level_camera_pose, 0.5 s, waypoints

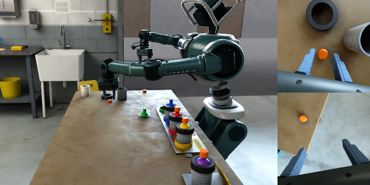R 45 332 1711, 3 100 -4, -66 5 75, 82. L -163 455 1398, 0 96 29, 100 -1 5, 39. Base. Camera 490, 0 29 96, 100 -1 0
R511583678503600496434505575082 L459614600500596529600499505039 B500500500

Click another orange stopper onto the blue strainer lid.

L459618600499596530600499505039
